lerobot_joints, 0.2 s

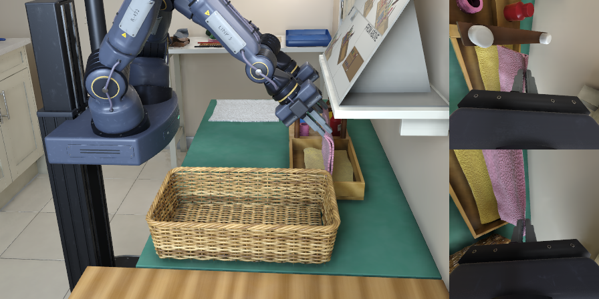R joints -11 36 -23 103 -4 -3 -96, 617 -257 168, 69 0 -72, 72 1 69, 5. L joints -66 73 -55 83 25 17 112, 617 -74 168, 69 1 -72, 72 0 69, 5. Torso joints 564. Base. Camera 536 -1430 611, -13 91 -39, 99 13 -4
{"right_j1.pos": -11.3, "right_j2.pos": 36.0, "right_j3.pos": -22.6, "right_j4.pos": 102.9, "right_j5.pos": -3.9, "right_j6.pos": -2.6, "right_j7.pos": -96.4, "right_grip.pos": 5, "left_j1.pos": -65.8, "left_j2.pos": 73.3, "left_j3.pos": -55.2, "left_j4.pos": 82.9, "left_j5.pos": 25.1, "left_j6.pos": 16.9, "left_j7.pos": 111.8, "left_grip.pos": 5, "t1.pos": 564.4, "forward.pos": 0.0, "left.pos": 0.0, "turn_left.pos": 0.0}

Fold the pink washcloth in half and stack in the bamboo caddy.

{"right_j1.pos": -8.9, "right_j2.pos": 39.9, "right_j3.pos": -20.6, "right_j4.pos": 98.3, "right_j5.pos": -4.4, "right_j6.pos": -4.5, "right_j7.pos": -95.8, "right_grip.pos": 6, "left_j1.pos": -62.6, "left_j2.pos": 76.3, "left_j3.pos": -55.4, "left_j4.pos": 78.5, "left_j5.pos": 25.6, "left_j6.pos": 15.3, "left_j7.pos": 112.1, "left_grip.pos": 6, "t1.pos": 564.4, "forward.pos": 0.0, "left.pos": 0.1, "turn_left.pos": 0.0}
